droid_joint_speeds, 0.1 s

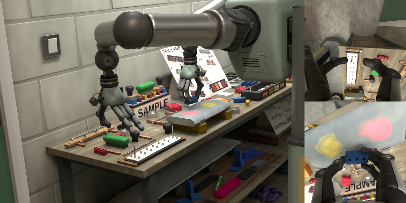R joints 107 32 -117 116 -68 5 99, 459 -139 118, 1 0 -100, 28 96 1, 52, tips 0 -32 145, 23 22 145, 0 38 147, -23 21 144. L joints 119 77 -123 118 -83 4 -52, 408 418 144, -1 -2 -100, 100 -2 -1, 33, tips 0 27 129, 23 -102 129, 0 -24 130, -23 -99 132. Torso joints 786. Base. Camera -563 1442 585, 60 -76 -25, -79 -60 -6

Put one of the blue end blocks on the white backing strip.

[-0.01, -0.25, 0.04, -0.01, 0.07, 0.03, -0.47, 0.70, 0.000, 0.000, 0.000, 0.000, 0.000, 0.000, 0.000, 0.000, 0.000, 0.000, 0.000, 0.000, 0.73, 0.12, -0.68, -0.13, 0.04, 0.07, -0.30, 0.74, 0.000, 0.000, 0.000, 0.000, 0.000, 0.000, 0.000, 0.000, 0.000, 0.000, 0.000, 0.000, -0.001, 0.000, 0.000, 0.00]
